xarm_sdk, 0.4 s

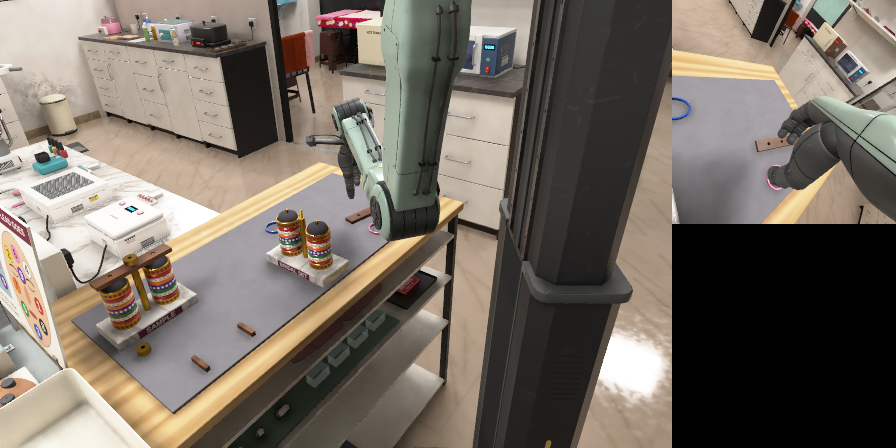R 233 -512 154, 0 0 -100, 0 -100 0, 52, tips 19 21 149, 31 92 150, 8 93 150, -13 49 80. Base. Camera 120 630 723, 12 -85 -51, -99 -10 -7
arm.set_servo_cartesian([232.5, -512.2, 153.9, -179.9, 0.1, 0.1])
arm.set_gripper_position(386)
arm.move_thumb(19.5, 21.2, 148.6)
arm.move_index(30.9, 92.3, 150.0)
arm.move_middle(8.2, 93.0, 149.9)
arm.move_ring(-13.4, 48.5, 79.6)
base.move(0.0, 0.0, 0.0)

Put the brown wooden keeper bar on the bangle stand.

arm.set_servo_cartesian([209.3, -572.6, 117.6, -180.4, -0.1, 17.1])
arm.set_gripper_position(353)
arm.move_thumb(19.5, 21.7, 148.6)
arm.move_index(30.9, 89.1, 150.0)
arm.move_middle(8.2, 89.7, 149.9)
arm.move_ring(-13.4, 48.5, 80.6)
